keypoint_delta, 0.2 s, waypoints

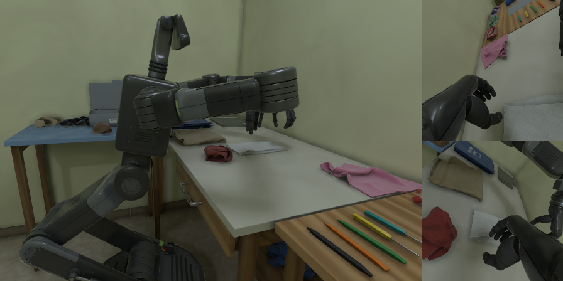R 170 211 970, 0 100 0, 0 0 100, 37, tips 15 21 124, 21 73 125, 4 73 125, -13 73 122, -28 75 109. L 340 215 1113, 0 100 -1, -71 0 71, 36, tips 15 -21 125, 21 -72 125, 4 -73 125, -13 -73 121, -28 -75 109. Base. Camera 1139, 1 26 96, 100 -4 0

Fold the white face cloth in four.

R510500480500500505500500495t500500500i500500500r500500500l500500500 L503502505498499496498501508t500496499i500502500m500500500r500502500l500503500 B500500500
